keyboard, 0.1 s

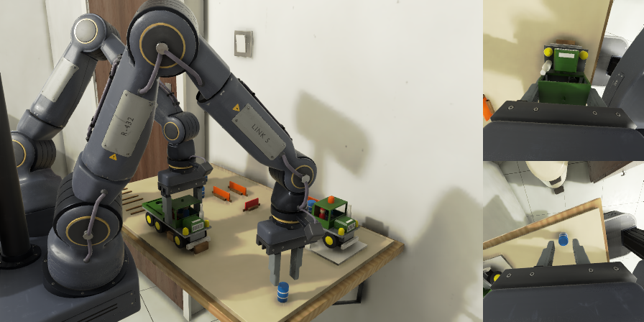R 96 459 646, 0 100 1, -89 0 -46, 36. L -137 446 877, 0 100 0, -75 0 -66, 75. Base. Camera 531, 1 33 95, 100 -2 0

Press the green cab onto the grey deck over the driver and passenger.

L> a1 f4 x9
